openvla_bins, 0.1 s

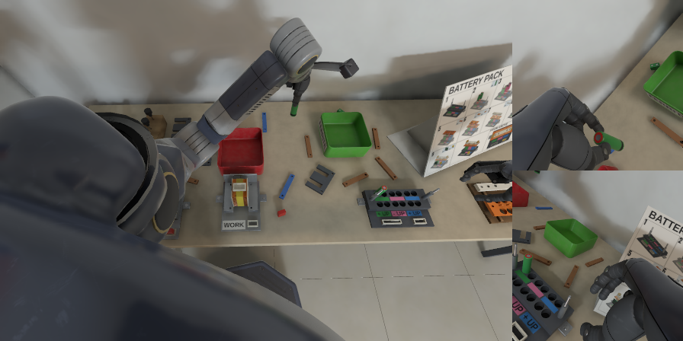R 574 44 587, -31 36 88, -37 -90 24, 40, tips 15 19 125, 24 74 126, 6 74 125, -10 40 66, -21 39 60. L 111 -197 609, 0 49 87, -26 84 -47, 5, tips 15 -33 124, 16 -60 125, 7 -45 63, -10 -43 56, -22 -42 51. Base. Head 34 60. Camera 1526, 0 -49 -87

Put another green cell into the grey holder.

128 128 128 128 128 128 105 128 128 128 128 128 128 128 128 128 128 128 128 128 128 128 144 139 124 128 131 132 0 128 128 128 128 128 128 128 128 128 128 128 128 128 128 128 128 128 128 128 128
